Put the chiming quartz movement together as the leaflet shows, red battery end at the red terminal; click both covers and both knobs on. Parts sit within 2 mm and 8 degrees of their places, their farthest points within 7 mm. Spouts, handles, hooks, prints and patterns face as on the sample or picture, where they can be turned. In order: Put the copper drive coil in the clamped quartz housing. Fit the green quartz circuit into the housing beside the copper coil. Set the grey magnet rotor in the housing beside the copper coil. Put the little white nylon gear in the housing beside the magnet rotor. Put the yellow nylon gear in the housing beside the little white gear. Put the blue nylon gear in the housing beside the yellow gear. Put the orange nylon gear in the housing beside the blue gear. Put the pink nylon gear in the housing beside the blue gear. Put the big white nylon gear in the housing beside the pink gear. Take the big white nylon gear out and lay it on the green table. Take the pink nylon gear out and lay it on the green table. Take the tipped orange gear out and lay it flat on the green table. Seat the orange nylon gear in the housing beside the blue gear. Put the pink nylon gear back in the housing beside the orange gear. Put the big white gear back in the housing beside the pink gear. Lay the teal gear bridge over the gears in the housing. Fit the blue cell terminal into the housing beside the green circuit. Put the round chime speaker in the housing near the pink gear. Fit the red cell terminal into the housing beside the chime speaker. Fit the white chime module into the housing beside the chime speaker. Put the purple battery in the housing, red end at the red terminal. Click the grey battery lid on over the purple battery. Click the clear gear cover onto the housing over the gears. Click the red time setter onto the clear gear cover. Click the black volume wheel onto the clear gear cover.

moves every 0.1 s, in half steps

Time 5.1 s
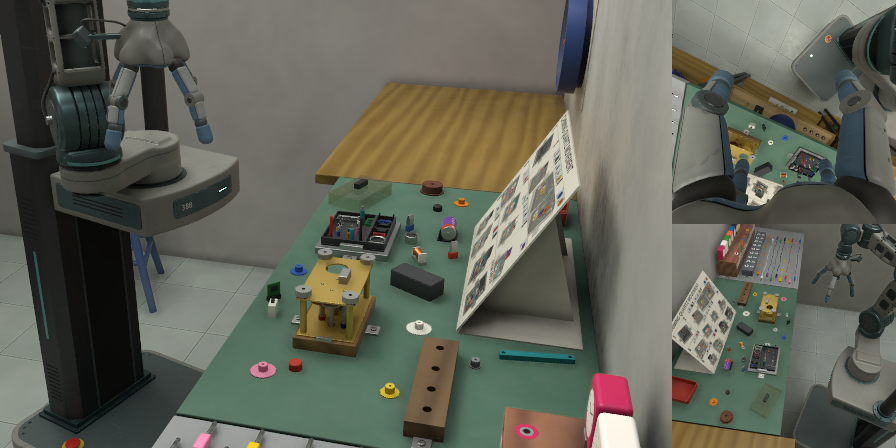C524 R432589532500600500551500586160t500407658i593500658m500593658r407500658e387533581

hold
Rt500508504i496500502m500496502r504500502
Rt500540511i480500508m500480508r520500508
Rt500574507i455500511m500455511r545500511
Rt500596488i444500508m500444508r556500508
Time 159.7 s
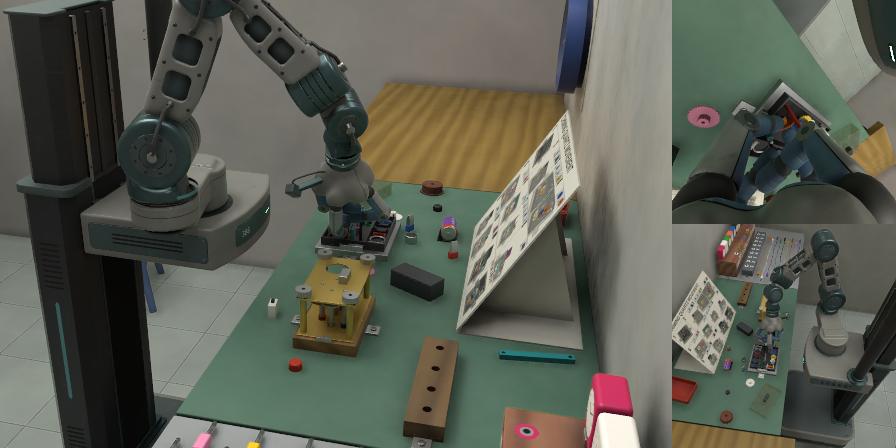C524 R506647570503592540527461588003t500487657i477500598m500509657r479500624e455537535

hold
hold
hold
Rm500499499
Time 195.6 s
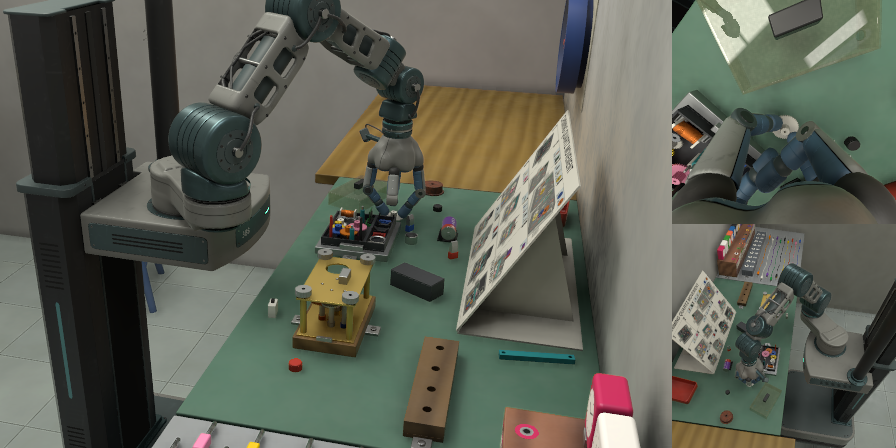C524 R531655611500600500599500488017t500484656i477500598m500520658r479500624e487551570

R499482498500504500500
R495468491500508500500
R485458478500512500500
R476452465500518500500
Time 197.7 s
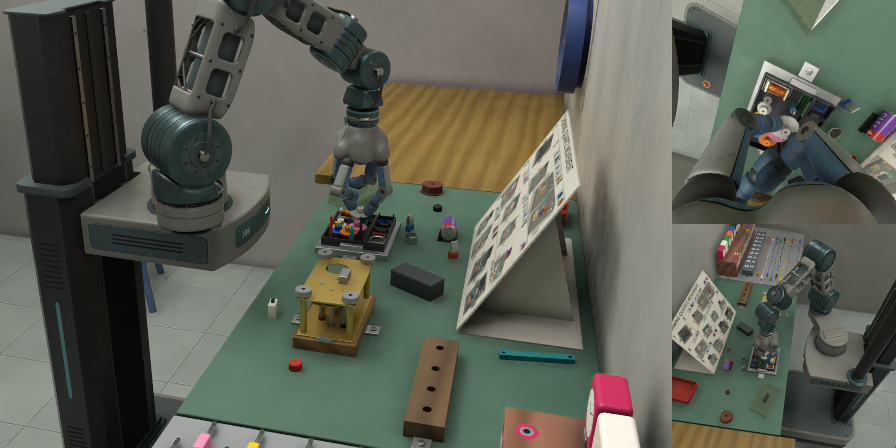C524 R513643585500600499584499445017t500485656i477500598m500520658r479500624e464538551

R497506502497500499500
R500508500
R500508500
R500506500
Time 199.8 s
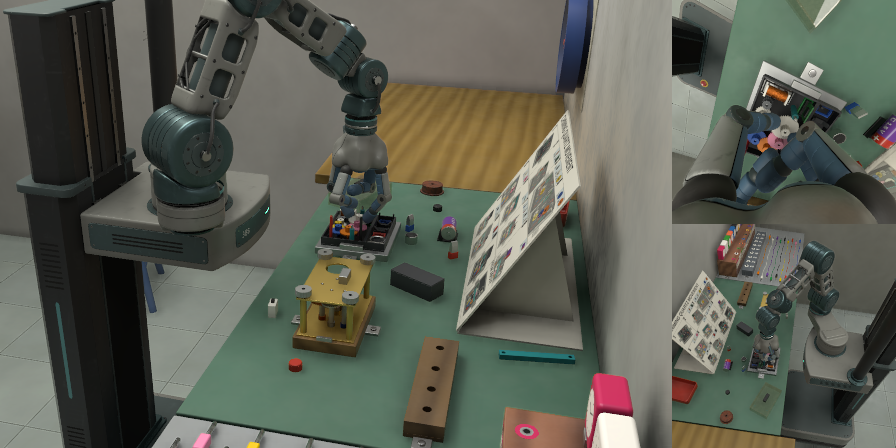C524 R513647585500600498584499445020t500481656i477500598m500520657r479500624e465539552

Rm500499501
Rt500501500
Rt500501500m500499501
Rt500502500
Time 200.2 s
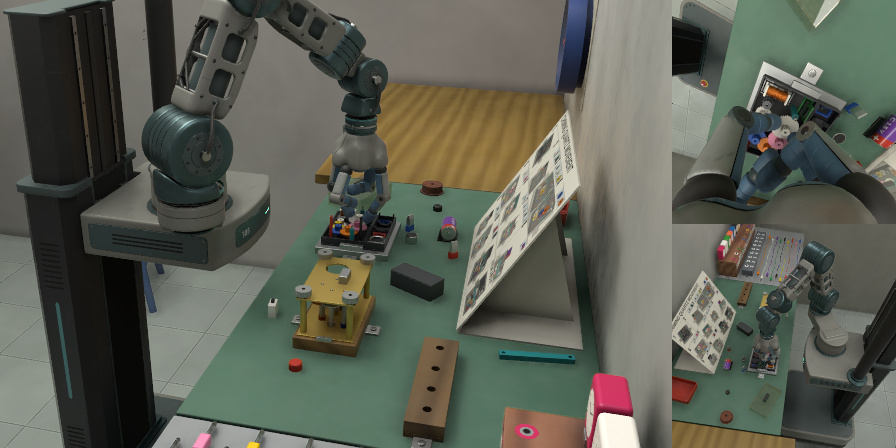C524 R513647585500600498584499445019t500482656i477500598m500520658r479500624e465539552

Rm500499500
Rt500502500m500499499
Rt500497500m500505499
Rt500493501m500507499
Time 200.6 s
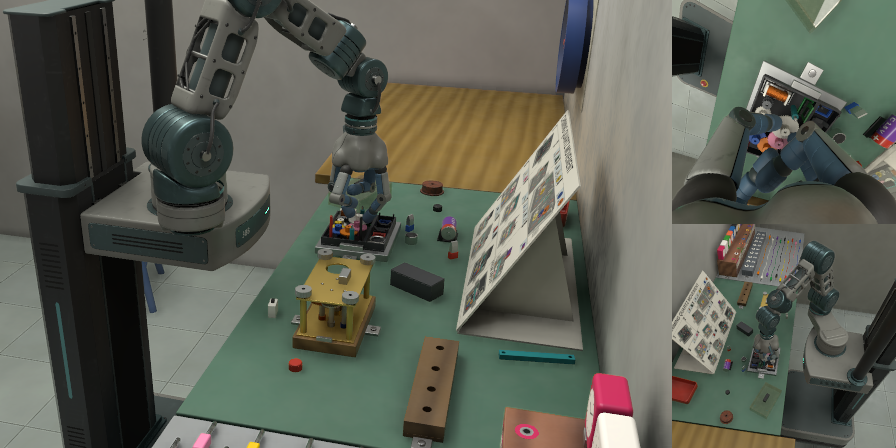C524 R513647585500600498584498445020t500482656i477500598m500521657r479500624e465539552

Rt500491501m500507499
Rt500497500m500503500
Rt500501500m500498500
Rm500496500
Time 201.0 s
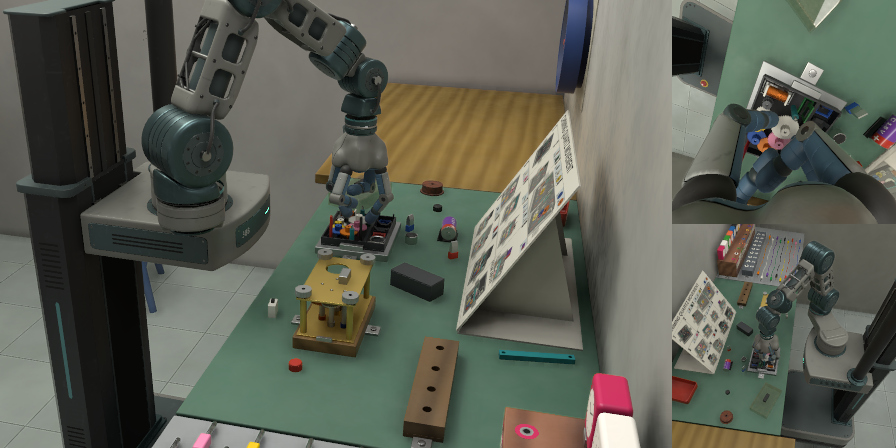C524 R513647585500600498584499445028t500477657i477500598m500525657r479500624e465539552

Rt500501501
hold
hold
hold
R500484500e486500496
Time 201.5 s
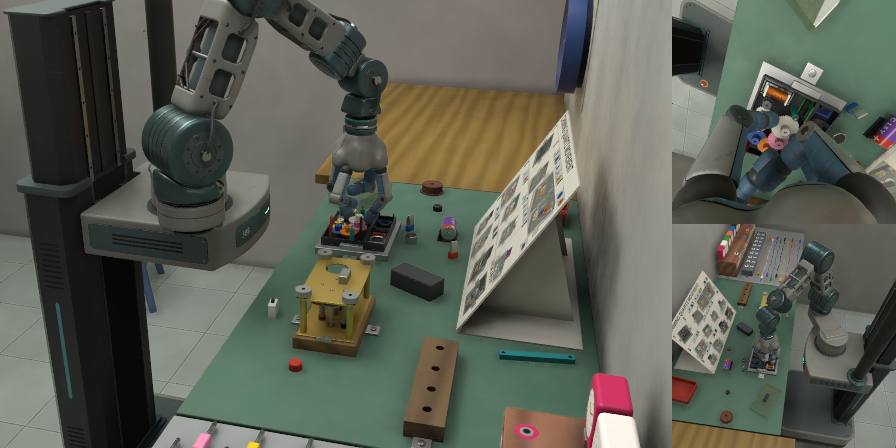C524 R513647585500600498584499445025t500478658i477500598m500522657r479500624e465539552

R501468497502498499500
R501460486502496499500
R506462469502494499500
R512468443502492499500
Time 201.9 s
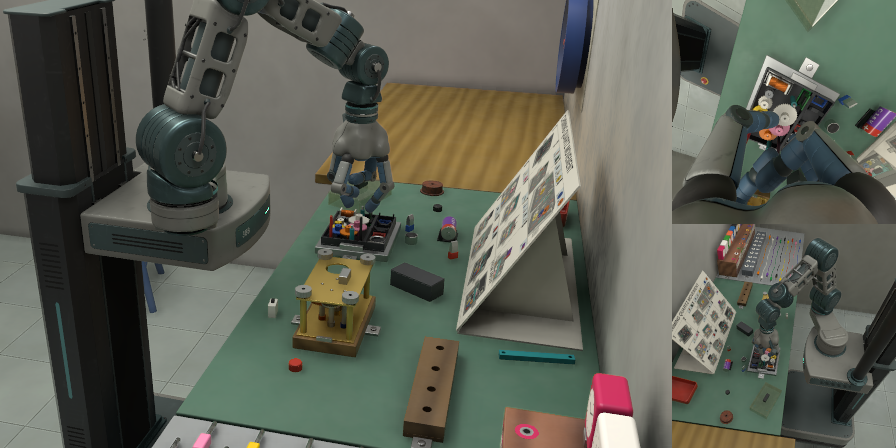C524 R513640582501600499585498448025t500478658i477500598m500522657r479500624e461538549

R516478418502488499500
R521486403503486498500
R524490399504484500500
R522492396504484500500
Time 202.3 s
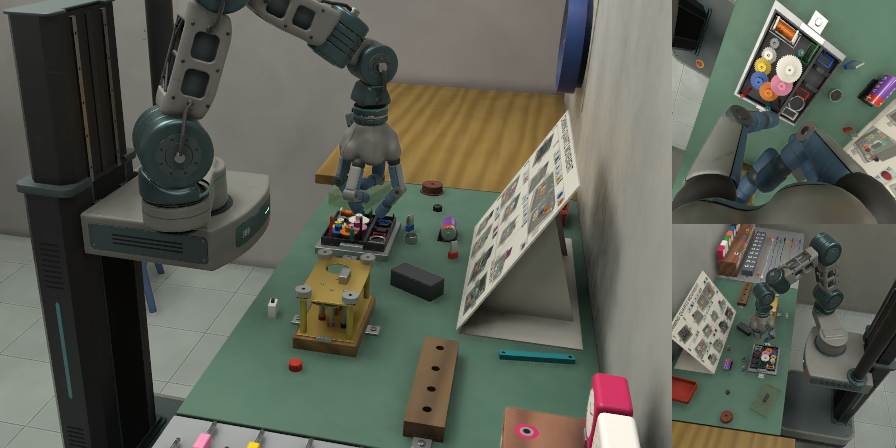C524 R517636563502600502590499456025t500478658i477500598m500522657r479500624e456536541

R522494396503484498500
R523494398505482497500
R525496398505482497500
R528498399504482500500
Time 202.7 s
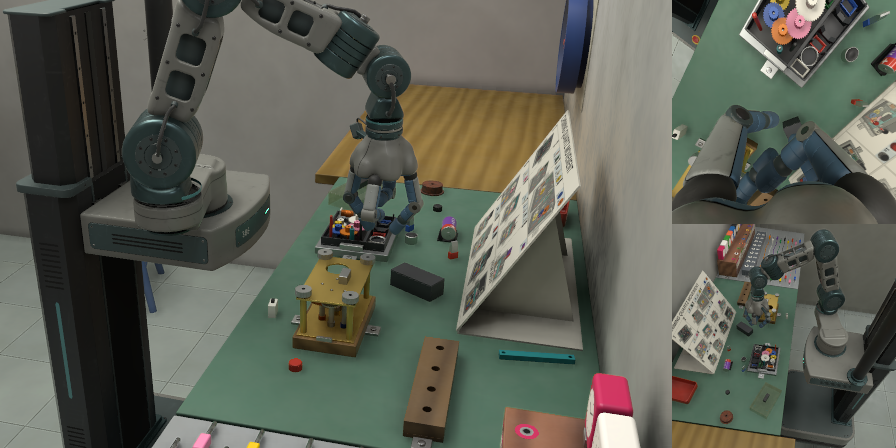C524 R522635542503600506595499468025t500478658i477500598m500522657r479500624e456537535

R534502401504482500500
R540504404503482498500
R545508404503484498500e543532458
R548510406503484498500
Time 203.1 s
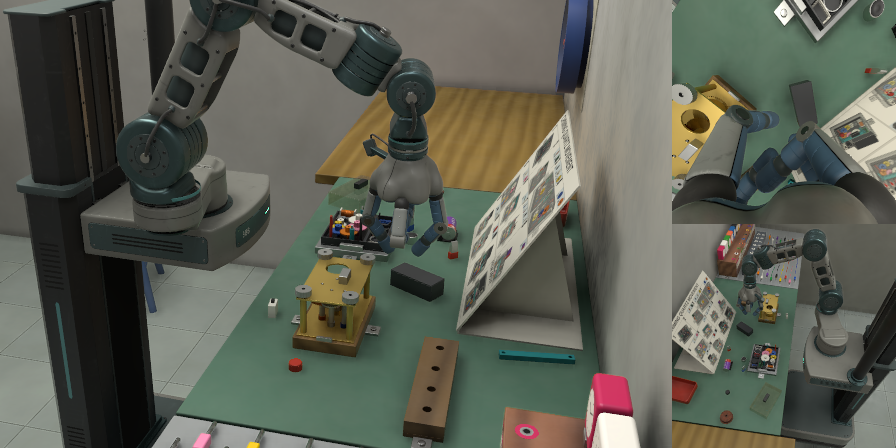C524 R530635521502599510598500480025t500478658i477500598m500522657r479500624e464541527

R550514405504486500500
R554514408504488500500
R554514408503490498500
R554512408501494497500
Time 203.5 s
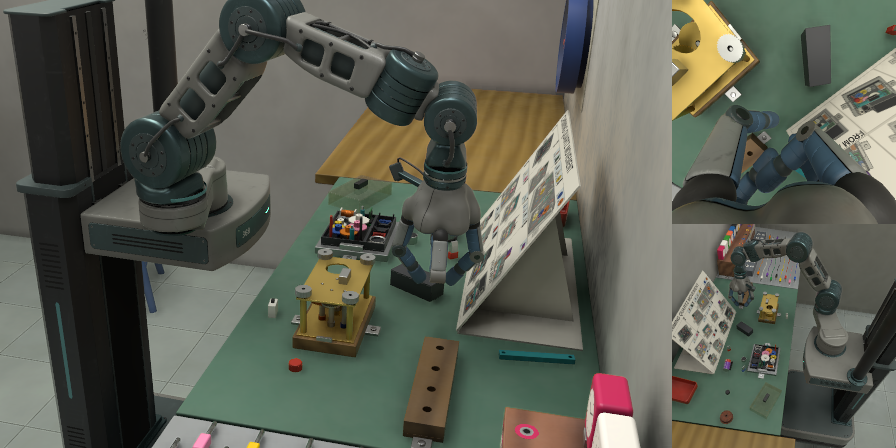C524 R541638502501599514599501490025t500478658i477500598m500522657r479500624e477550516

R559514409
R569518420
R579522433
R589526454
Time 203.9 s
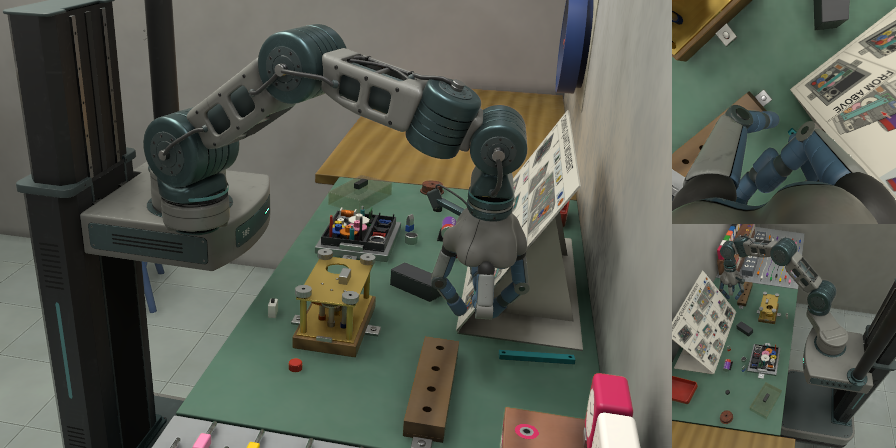C524 R554641484501599514600500491025t500478658i477500598m500522657r479500624e492562506

R594526475
R577524491
R555520496
R542516497e555544524
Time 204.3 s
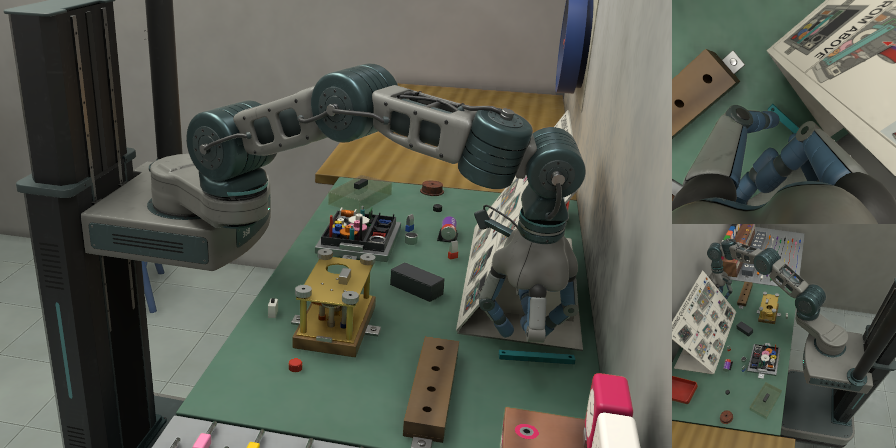C524 R570647481501599514600500491025t500478658i477500598m500522657r479500624e509574506

R530518499e544540526
R518524504498500501500e526538513
R505518497e512530500
hold
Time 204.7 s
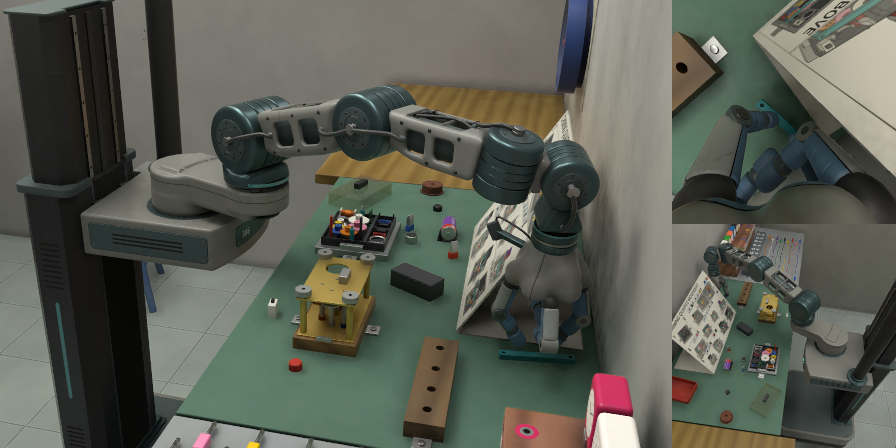C524 R574651481501599514600500491025t500478658i477500598m500522657r479500624e515581509

R505500502e501494502
R504500503e496474505
R499500498e494472506
hold
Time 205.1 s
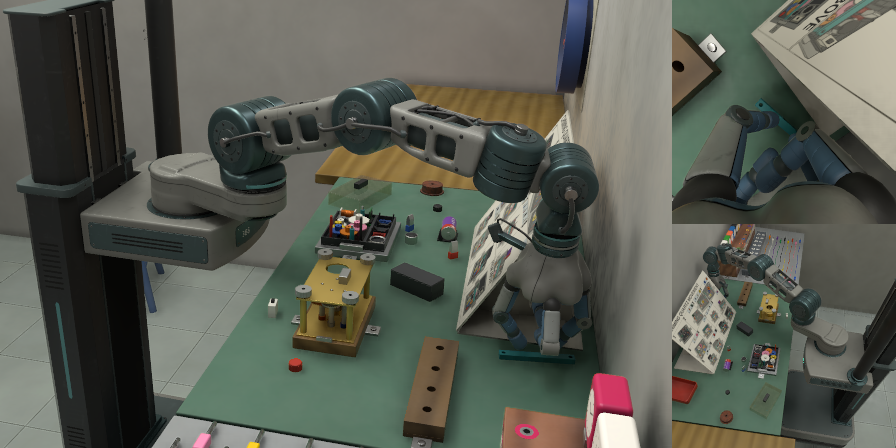C524 R574651481501599514600500491025t500478658i477500598m500522657r479500624e515578510

hold
hold
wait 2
Rt500495500m500506501
Rt500485500m500509500
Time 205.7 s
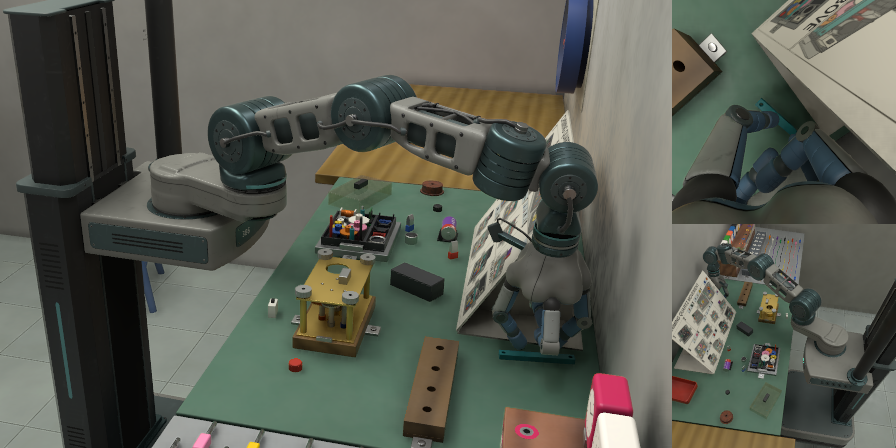C524 R574651481501599513600500491027t500477658i477500598m500523657r479500624e515578510

Rt500484500m500509500
Rt500482500m500510500
Rt500481500m500511500
Rm500512501
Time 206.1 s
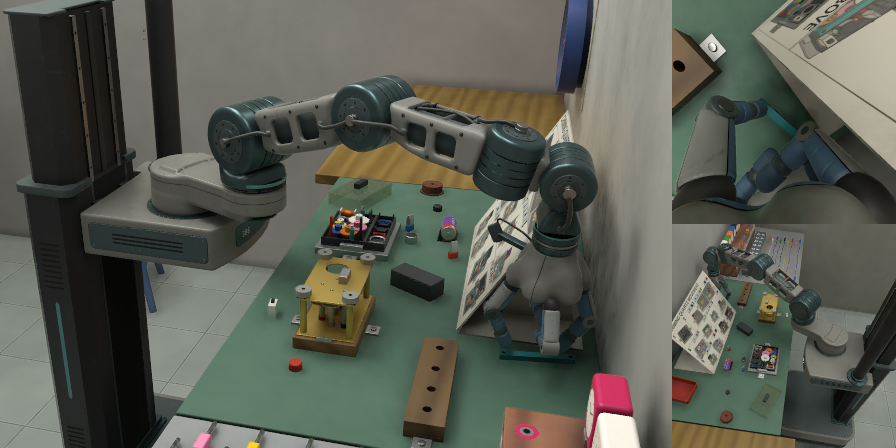C524 R574651481501599513600500491062t500454658i477500598m500536657r479500624e515578510

Rm500512500
Rm500512500
Rm500511500
hold
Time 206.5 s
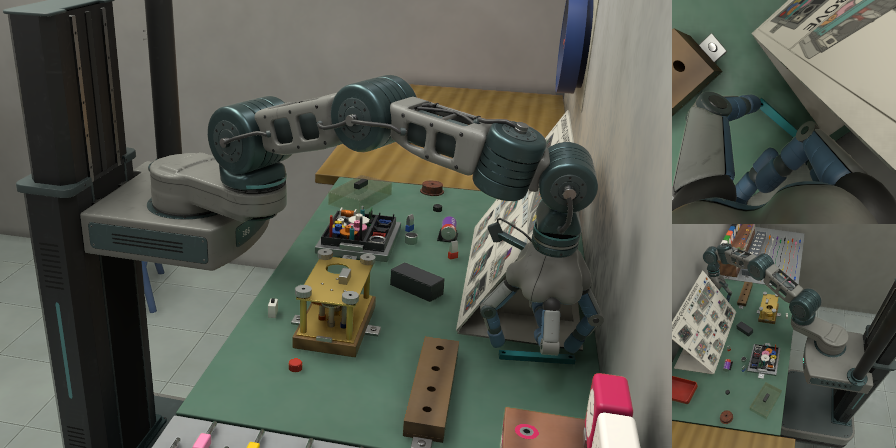C524 R574651481501599513600500491084t500447658i477500598m500550658r479500624e515578510

hold
hold
R504504500
R507508501e506528499
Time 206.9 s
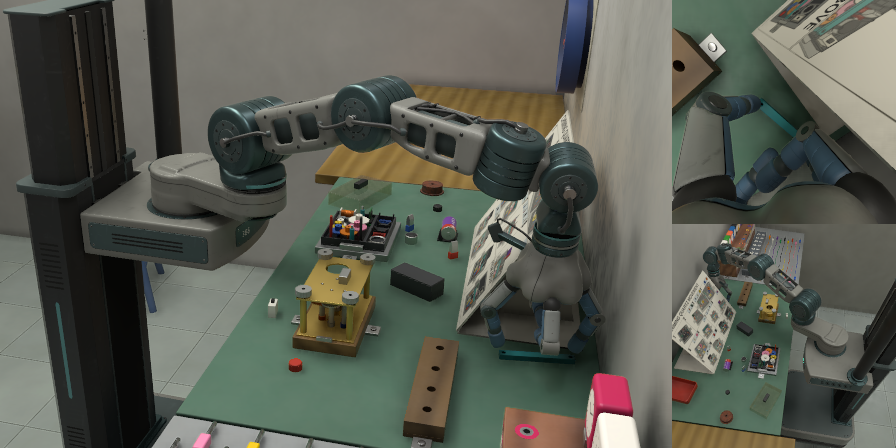C524 R574651481501599513600500491088t500447658i477500598m500553658r479500624e515578510

R508512502e503514501
R503512501498500501500e498486505
R500506500
hold
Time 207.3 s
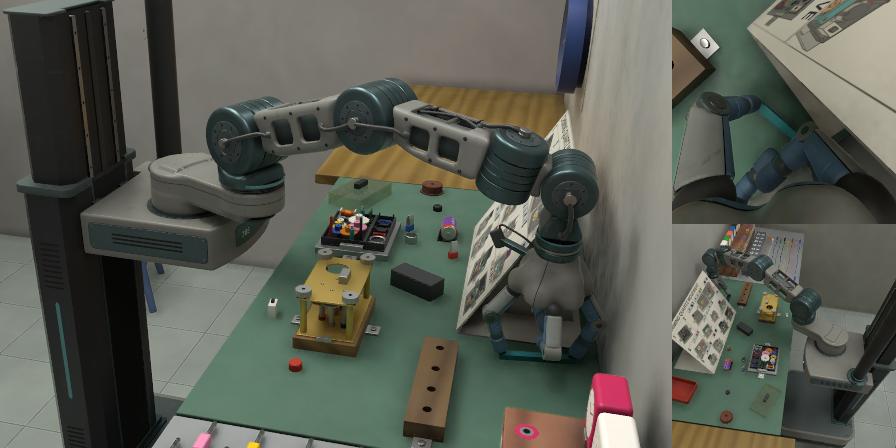C524 R575654481501599513600500491088t500447658i477500598m500553658r479500624e515579510

hold
hold
R500500500
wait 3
Rt500504500m500496500
hold
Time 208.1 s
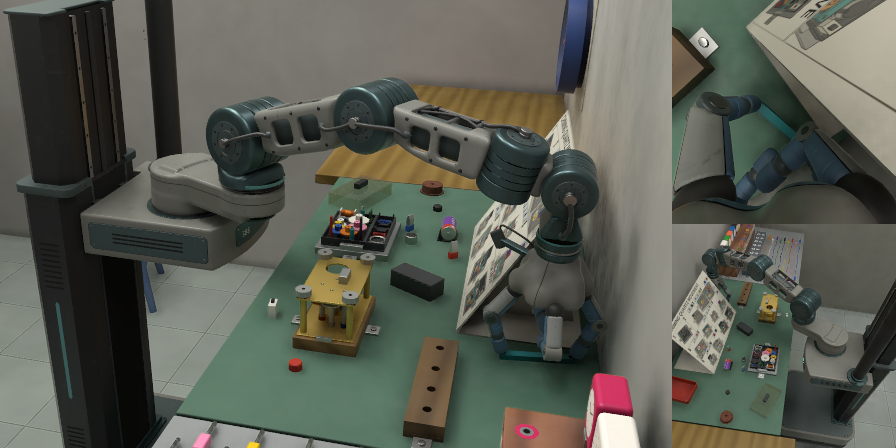C524 R575654481501599512600500491087t500447658i477500598m500553658r479500624e515579510

hold
Rt500502500
Rm500497499
Rt500503499m500496499
Rt500504499m500495498
Rt500505499m500493498
Rm500492498
Rt500506499m500490499
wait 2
R499494498
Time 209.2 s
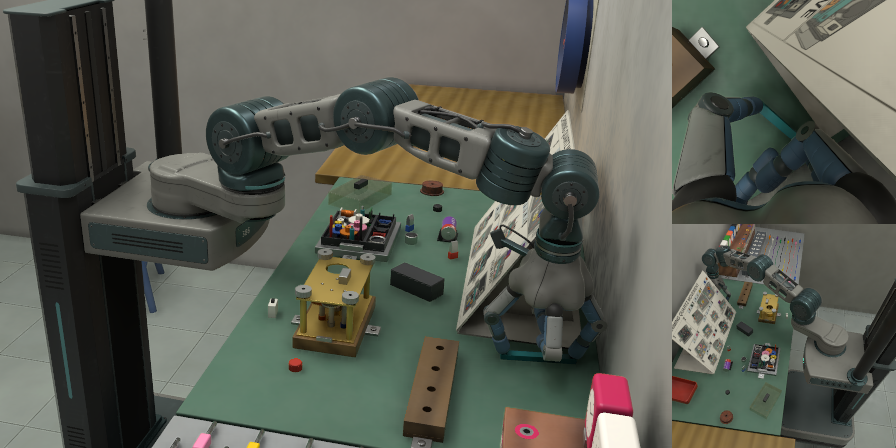C524 R575654481501599512600500491082t500450657i477500598m500551657r479500624e515579510

R498490497
R495488496
R494490497
R494494497
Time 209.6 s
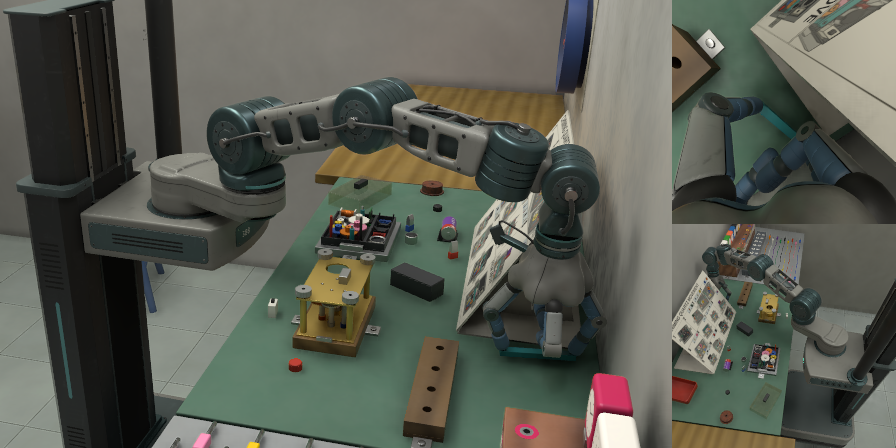C524 R574652480501599512600500491082t500450657i477500598m500551657r479500624e515578510

hold
hold
R500498500
hold
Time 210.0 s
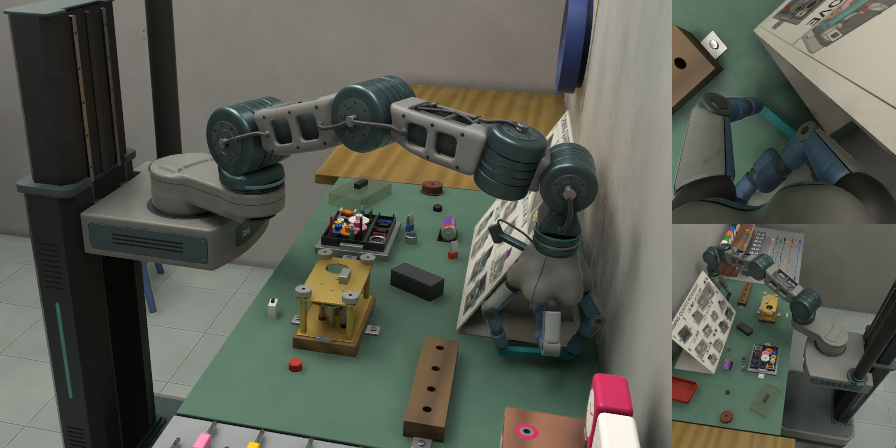C524 R574651480501599512600500491082t500450657i477500598m500551657r479500624e515578510

hold
hold
R489492501500498500500
R474482503500496500500
R447472504499490498500
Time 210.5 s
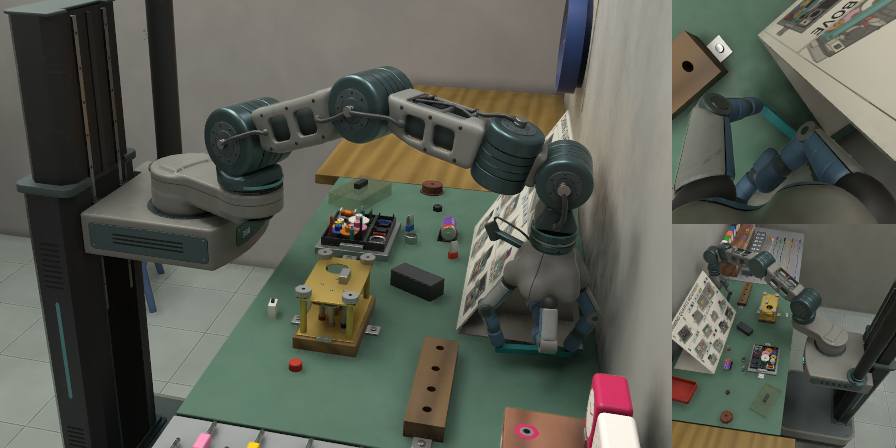C524 R572650480501599513600500492082t500450657i477500598m500551657r479500624e513573510

R424470508500484500500
R406466512500476500500
R399464516500472500500
R403462527501468502500
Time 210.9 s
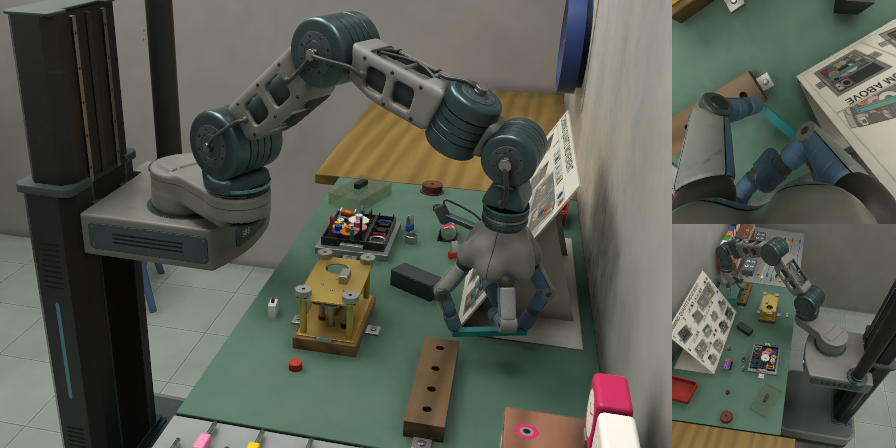C524 R554643482500599512600499508082t500450657i477500598m500551657r479500624e498554513

R411460541502464503500
R427458562502462503500
R443456578501460502500
R460456592501460502500
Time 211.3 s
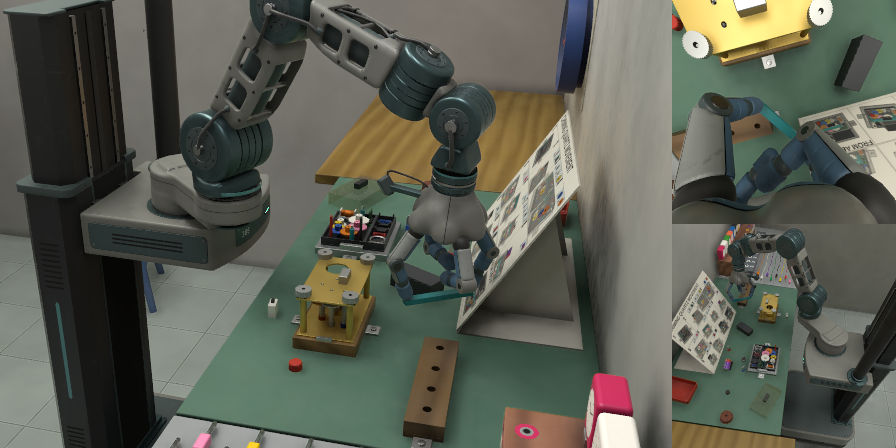C524 R538634494497599511594499534082t500450657i477500598m500551657r479500624e484542522

R472460596502458503500
R476464601502456503500
R477468602502456503500
R474476604502458503500
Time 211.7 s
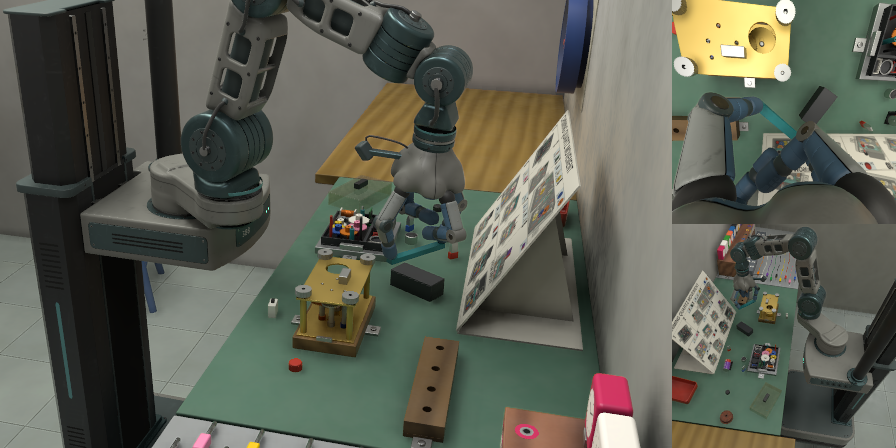C524 R532627514493599510580500561082t500450657i477500598m500551657r479500624e475535534

R474488604501458502500
R472502605501458502500
R471512604501458502500
R471518604504460503500
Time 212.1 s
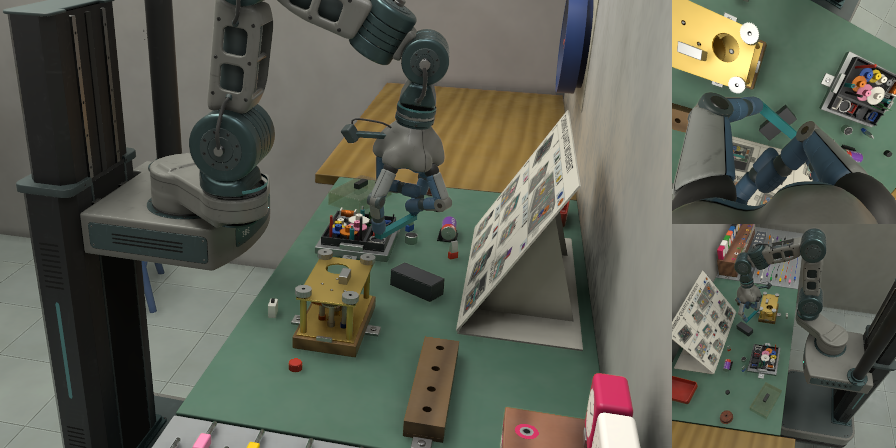C524 R526626536489599506558501582082t500450657i477500598m500551657r479500624e468533542

R468520603504464503500
R468522603501466502500
R468522603500468500500
R470522602500472500500
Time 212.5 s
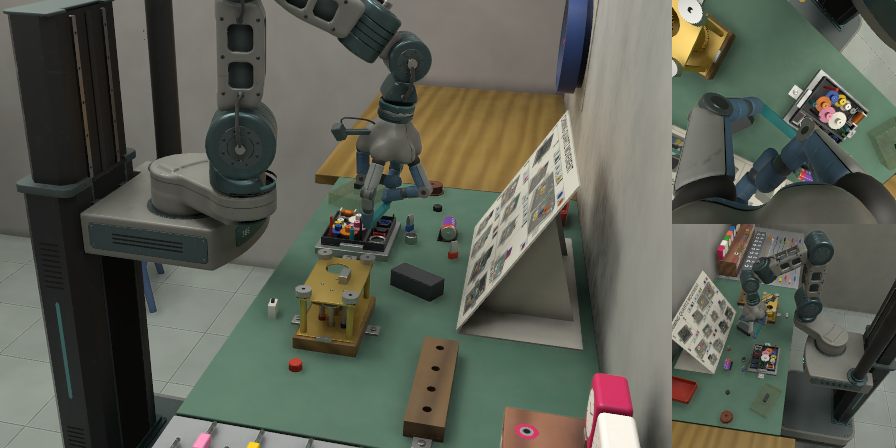C524 R519631557487599504535501594082t500450657i477500598m500551657r479500624e464533547

R469522600503476501500
R474520588503484501500
R478520572503492501500
R485520547e519500505
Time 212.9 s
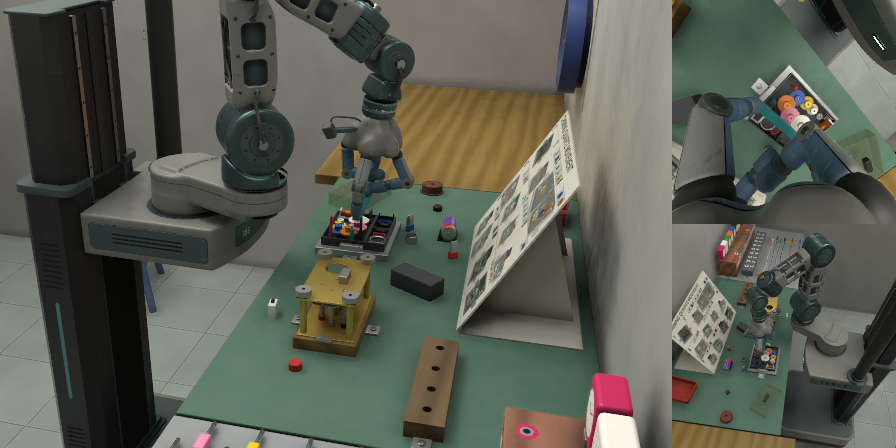C524 R514636576487599503523501597082t500450657i477500598m500551657r479500624e466533551

R491520525e519500501
R498514508e512502498
R499506503500500500500e505502497
R500502500
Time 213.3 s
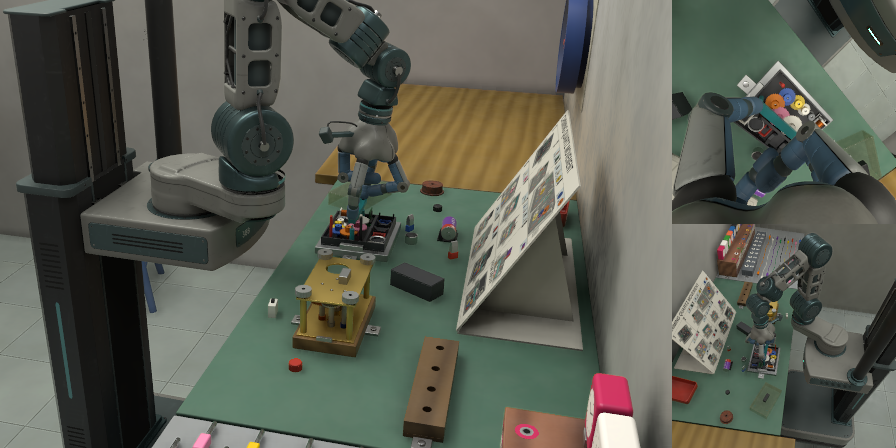C524 R513639579486599503523501597082t500450657i477500598m500551657r479500624e469533551

hold
hold
hold
R500502500501500502500
R500504500502500503500
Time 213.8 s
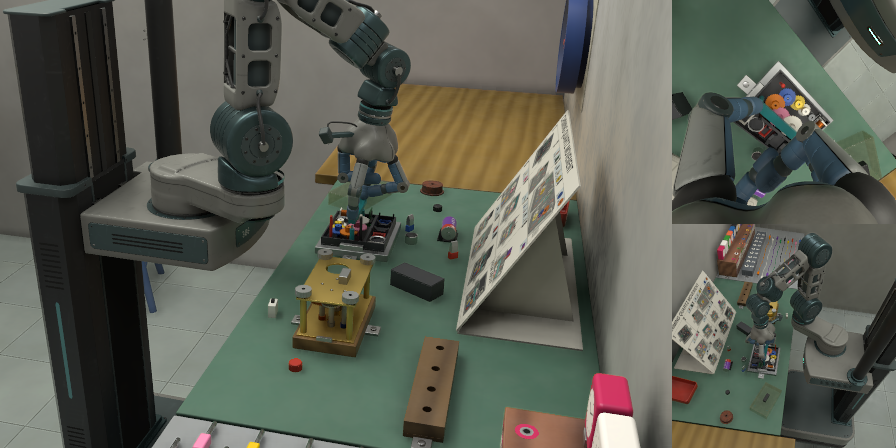C524 R513639579486599503523501597082t500450657i477500598m500551657r479500624e469533551

R502506499502500503500
R502506499
R500506500
R498508501
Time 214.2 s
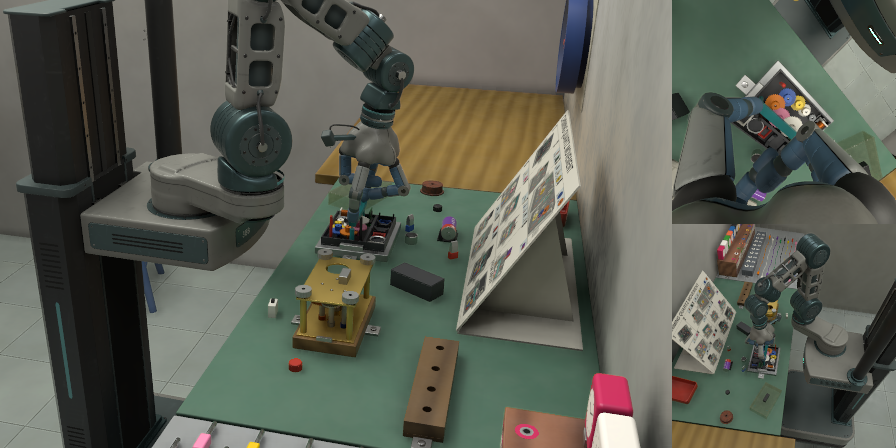C524 R513640579484599504523500597082t500450657i477500598m500551657r479500624e471533551

R499508498
R500508500
R500508500t500501500m500497500
R500508500m500496500
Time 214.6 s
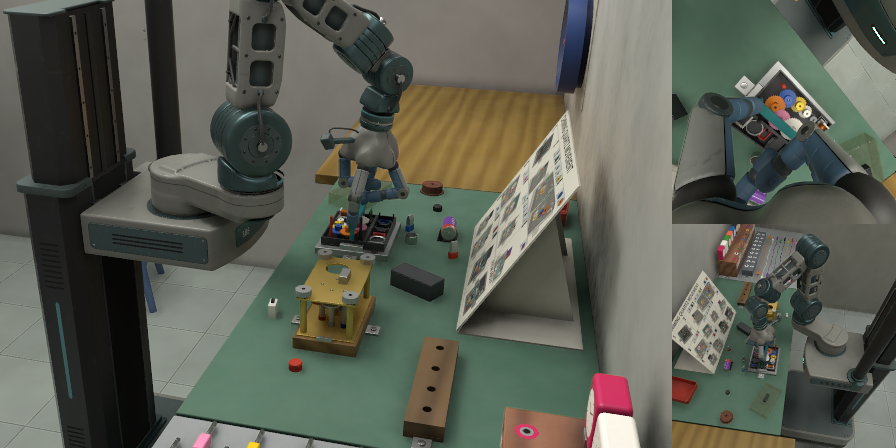C524 R513642579484599504523500597082t500450657i477500598m500551657r479500624e472533552

R500506500m500494500
R500504500t500502501m500492500
Rt500503501m500491500
Rt500505500m500490499
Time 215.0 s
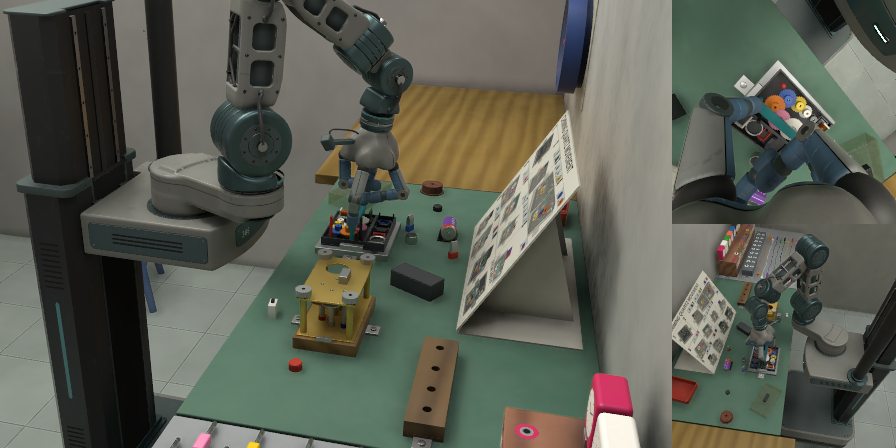C524 R513642579485599504523500597082t500449658i477500598m500550658r479500624e472533552

hold
hold
R499502498
R499500498
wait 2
Rt500489500m500508500
Rt500483499m500511500
Rt500478498m500515499
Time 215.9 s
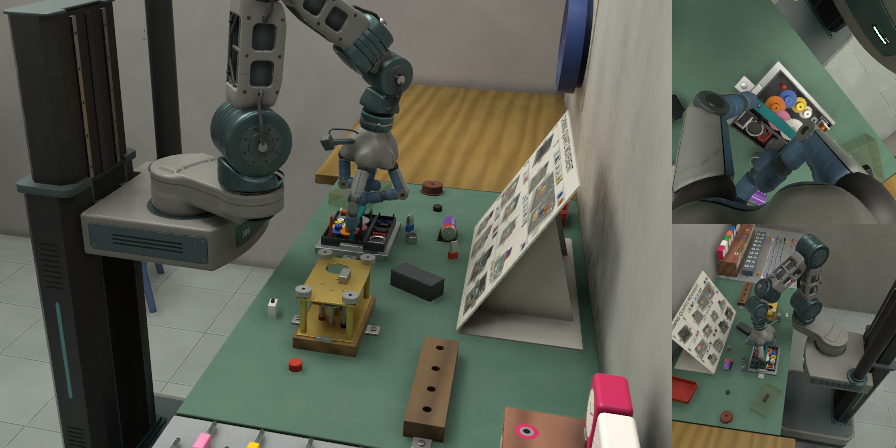C524 R513642579484599504523500597100t500437658i477500598m500556658r479500624e472533552

Rt500493499m500514499
R501500502t500506500m500506500
Rt500512501m500495500
Rt500510501m500491500
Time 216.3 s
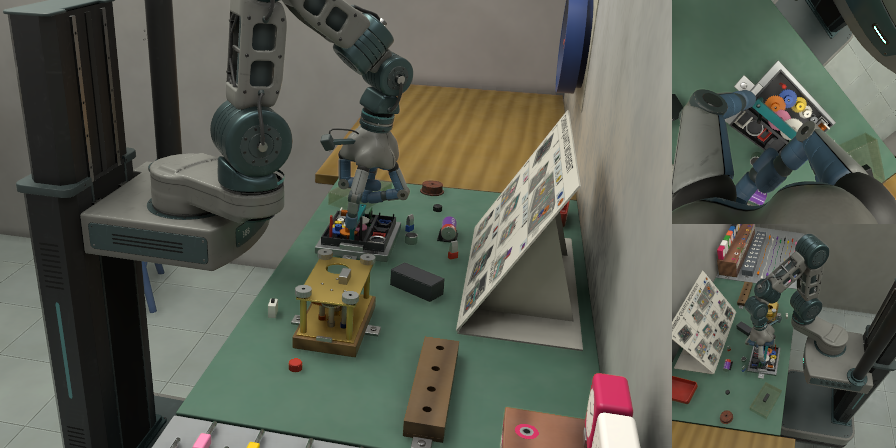C524 R513642579484599504523500597103t500440658i477500598m500562658r479500624e472533552

hold
Rt500503500
Rm500498500
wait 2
R501488502498494501500
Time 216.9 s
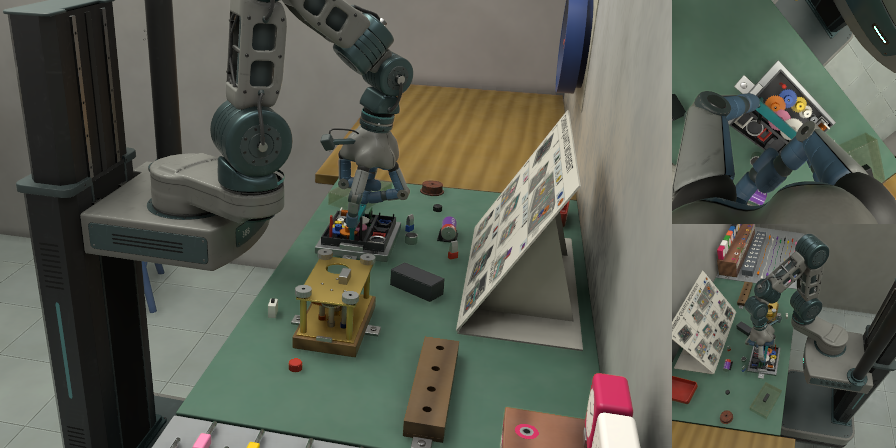C524 R513642579484599504523500597093t500444658i477500598m500556658r479500624e472533552

R505478504498486501500
R519476513500474500500
R535482522500464500500
R546494529501452502500
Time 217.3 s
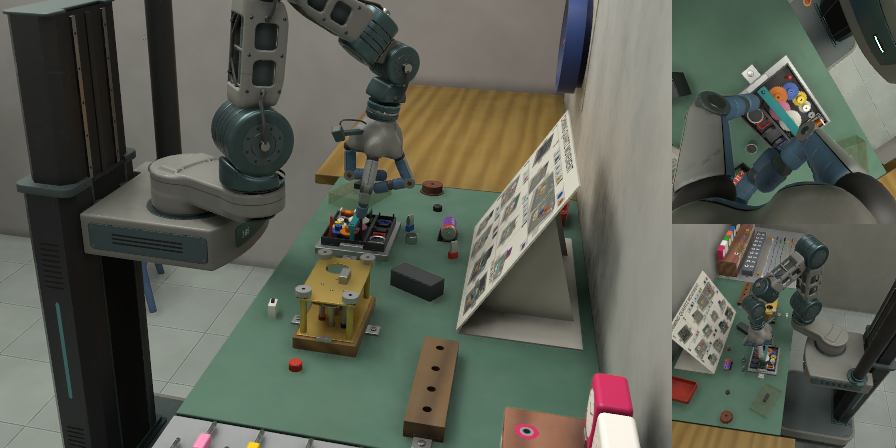C524 R516637581484599500506501600093t500444658i477500598m500556658r479500624e474533554

R553504532501442502500
R554510531500436500500
R553514532500436500500
R551516533500438500500
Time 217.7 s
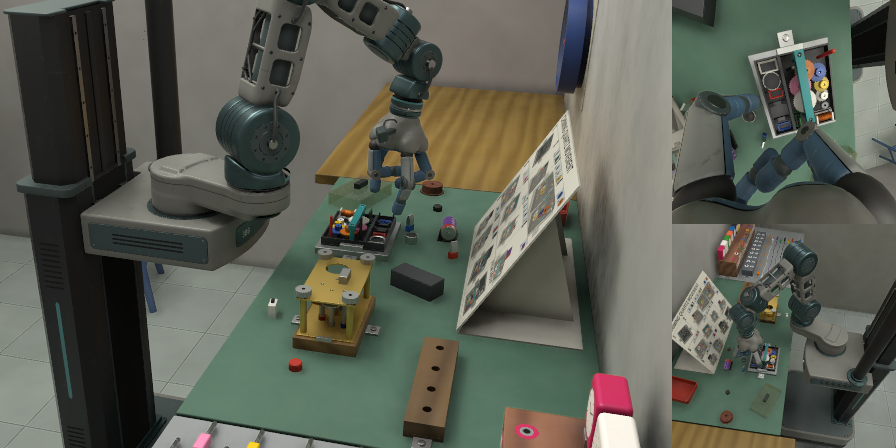C524 R527639588484598494463500593093t500444658i477500598m500556658r479500624e485536562

R550518532499440498500
R546518529501446497500
R541518528502456499500
R530518520500470500500
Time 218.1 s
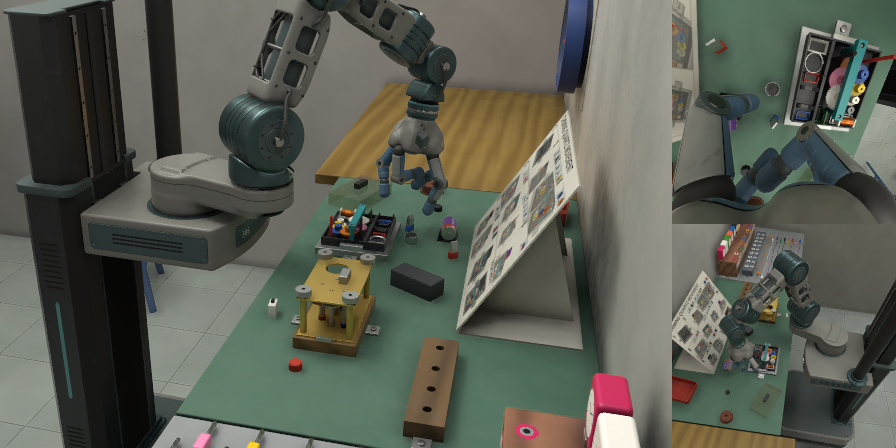C524 R537643594487598488430499572093t500444658i477500598m500556658r479500624e494539570

R519518513499480498500
R507512505
hold
R500502500
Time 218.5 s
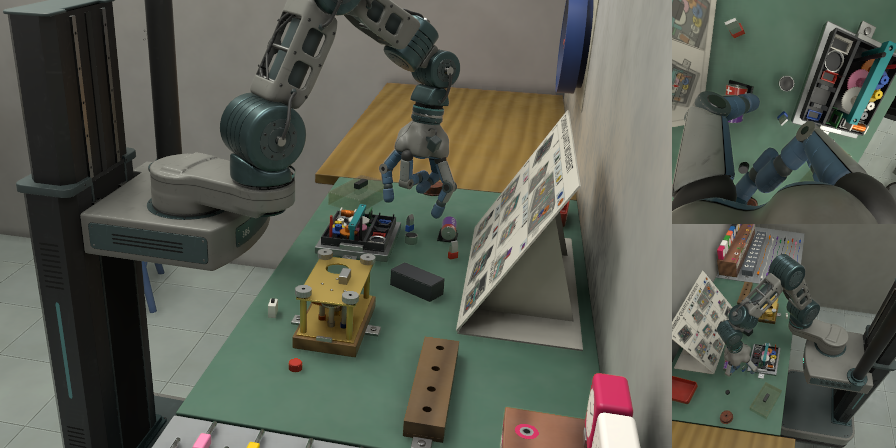C524 R540645596489598487424500565093t500444658i477500598m500556658r479500624e496540573

R500502500500500500500
hold
hold
Rt500512500m500489500
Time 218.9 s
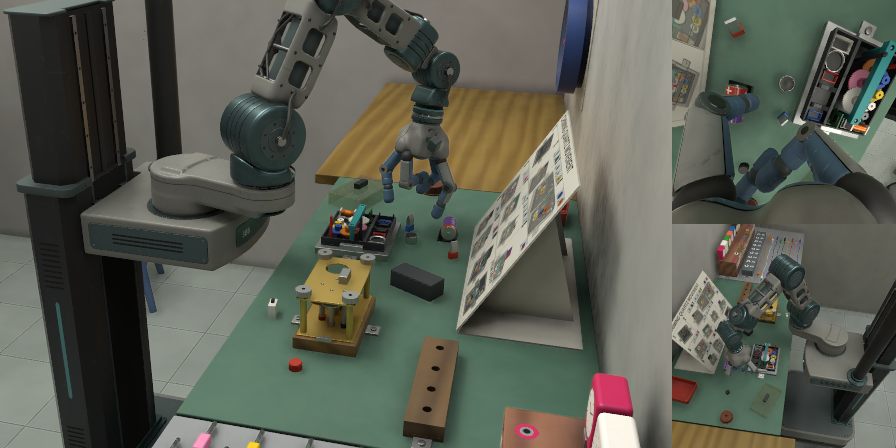C524 R540646596489598487424500565093t500444658i477500598m500556658r479500624e497541573

Rt500514503m500493503
Rt500512504m500493503
Rt500514502m500493502
Rt500518499m500491501
